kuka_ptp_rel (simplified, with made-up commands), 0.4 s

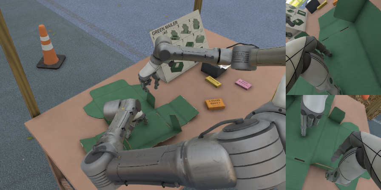R joints 47 28 -45 78 60 -73 -22, 688 -131 113, -10 -22 -97, 40 88 -24, 13, tips 15 30 134, 16 72 135, 7 47 80, -11 43 71. L joints 46 30 -66 81 79 -46 -40, 606 42 15, 1 -1 -100, -8 100 -1, 70, tips 9 8 134, 16 -109 135, 7 -47 81, -11 -43 71. Torso joints 841. Base. Camera 24 559 938, 54 -51 -67, -69 -73 0

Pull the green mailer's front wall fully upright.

R: PTP_REL {A1 -0.83, A2 -1.44, A3 -0.84, A4 -3.28, A5 -0.73, A6 2.57, A7 -1.88}
R: GRIP(12.8)
R: SET_thumb({thumb_x 0.7, thumb_y 1.4, thumb_z 0.0})
R: SET_index({index_x 0.0, index_y -1.1, index_z 0.1})
L: GRIP(55.5)
